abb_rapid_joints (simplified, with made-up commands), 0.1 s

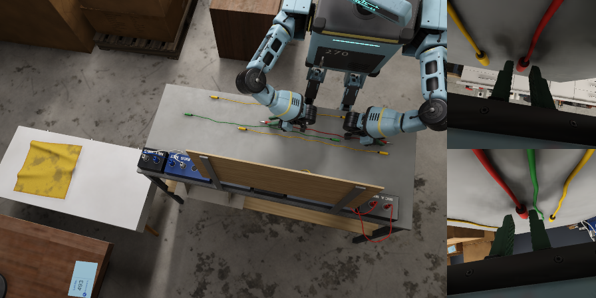R joints 105 23 -128 112 75 -105 4, 354 -270 23, 0 -77 -64, 100 1 -1, 22. L joints 107 14 -131 109 84 -100 9, 342 232 20, -3 76 -65, -100 -3 2, 24. Torso joints 474. Base. Camera 1021 -155 1441, -31 -20 -93, -26 96 -11
T_ROB_R: MoveAbsJ [104.6,22.6,-128.4,111.8,75.1,-105.0,4.5], v10, fine, tool0;
T_ROB_R: g_MoveTo 21.6;
T_ROB_L: MoveAbsJ [106.9,14.0,-131.1,109.0,83.9,-100.3,9.4], v10, fine, tool0;
T_ROB_L: g_MoveTo 23.6;
Set_torso [474.5];
Set_base [0.0,0.0,0.0];

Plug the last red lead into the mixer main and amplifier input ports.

T_ROB_R: MoveAbsJ [103.8,22.4,-128.7,111.4,74.5,-104.6,4.8], v40, fine, tool0;
T_ROB_L: MoveAbsJ [106.4,13.8,-131.3,108.5,83.5,-100.0,9.4], v30, fine, tool0;
Set_base [0.0,-0.2,0.0];
